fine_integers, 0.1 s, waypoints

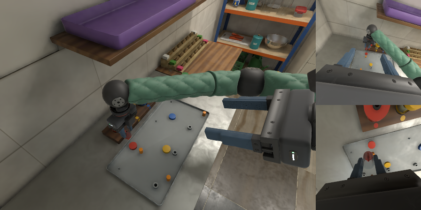R 919 -23 158, -1 0 -100, 0 -100 0, 31. L 605 8 487, 88 -3 -47, -3 -100 1, 75. Base. Camera 599 232 725, 37 -57 -73, -84 -54 -1
91924,-2299,15813,31412,43,-128,3090,60542,790,48688,26746,-394,15993,7534,0,0,0

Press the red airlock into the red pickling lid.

101293,-5795,17813,31384,-95,-82,2103,60524,796,48684,26747,-399,16004,7534,-4,-7,-8
